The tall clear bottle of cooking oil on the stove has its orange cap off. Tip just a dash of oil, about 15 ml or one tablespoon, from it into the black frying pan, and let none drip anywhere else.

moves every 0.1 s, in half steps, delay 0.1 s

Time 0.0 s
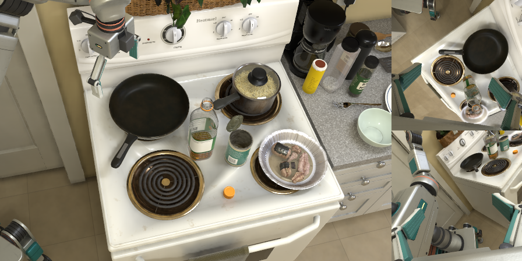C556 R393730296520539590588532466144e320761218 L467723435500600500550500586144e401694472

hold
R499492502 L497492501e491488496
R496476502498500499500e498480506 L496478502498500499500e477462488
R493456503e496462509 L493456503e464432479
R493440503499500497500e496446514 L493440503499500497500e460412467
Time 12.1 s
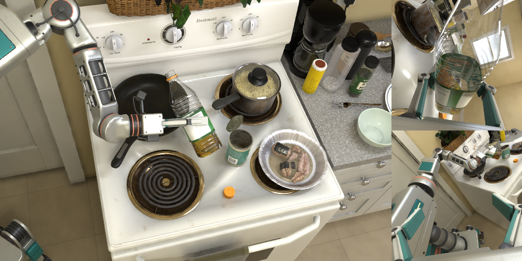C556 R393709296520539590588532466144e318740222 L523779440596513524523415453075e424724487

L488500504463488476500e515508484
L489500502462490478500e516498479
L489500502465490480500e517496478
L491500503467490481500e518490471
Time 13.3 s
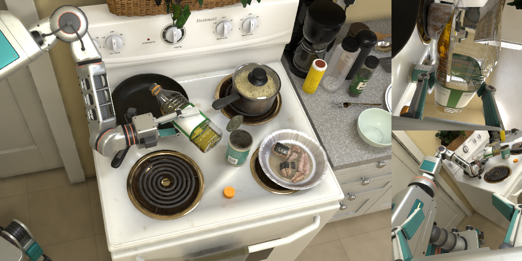C556 R393709296520539590588532466144e318740222 L519779442594500534501400498075e431723476

L498500499496500500500
hold
hold
hold
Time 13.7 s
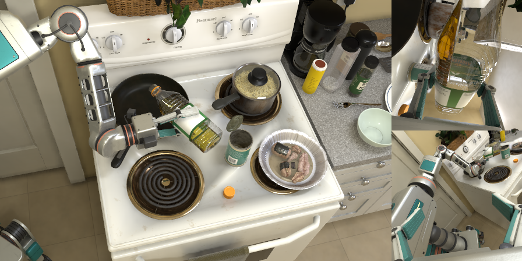C556 R393709297520539590588532466144e318739222 L519779442594501534501400500075e431722476

hold
hold
hold
hold
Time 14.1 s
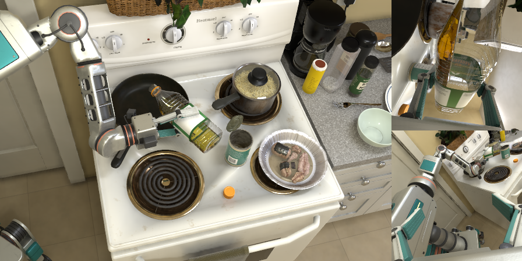C556 R393709297520539590588532466144e318739222 L519779442594501534501400500075e431722476

hold
hold
hold
hold
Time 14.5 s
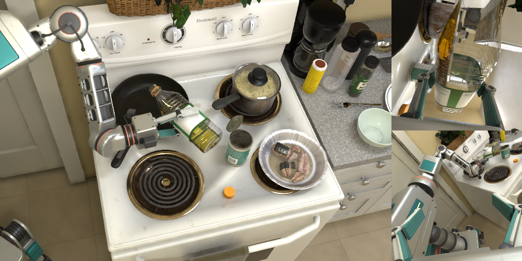C556 R393709297520539590588532466144e318739222 L519779442594501534501400500075e431722476

hold
hold
hold
hold
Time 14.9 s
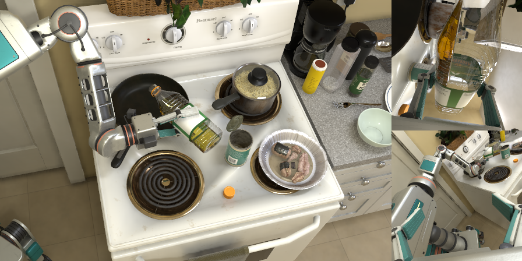C556 R393709297520539590588532466144e318739222 L519779442594501534501400500075e431722476

hold
hold
hold
hold
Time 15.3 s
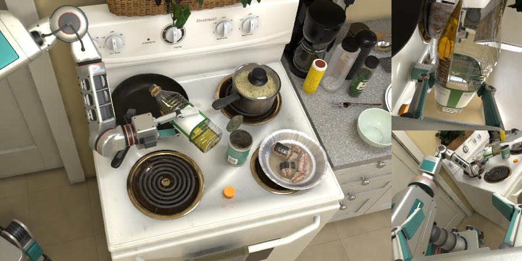C556 R393709297520539590588532466144e318739222 L519779442594501534501400500075e431722476

hold
hold
L499496502499500497500
L499494502
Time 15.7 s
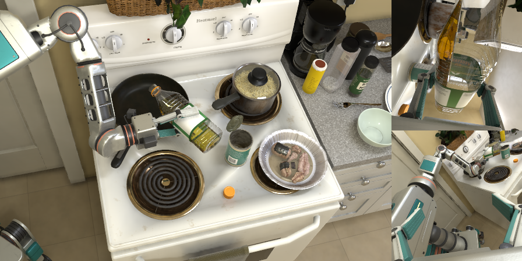C556 R393709297520539590588532466144e318739222 L519779442594501534501400500075e431722476

L499492502498500496500
L500492500
L500490500498500496500
L500492500498500496500
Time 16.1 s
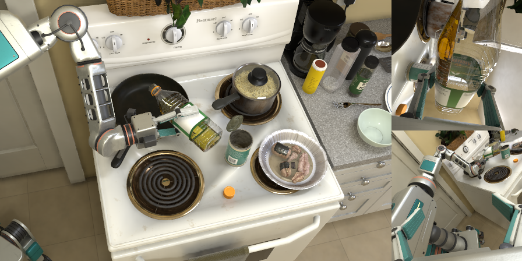C556 R393709297520539590588532466144e318739222 L519778442594499534499400501075e431722476

L500492500496500495500
L498492499
L498492499497500498500
L497492501497500498500
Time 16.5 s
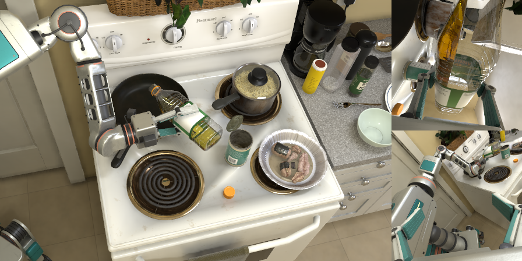C556 R393709297520539590588532466144e318739222 L519777442594498534497400503075e431722477

L499492502
L499492502498500496500
hold
hold
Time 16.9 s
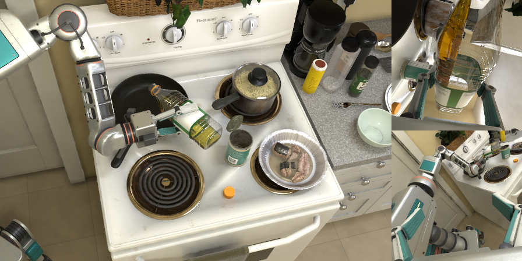C556 R393709297520539590588532466144e318739222 L519776442594497534496400505075e430722478

hold
L500498500
hold
hold
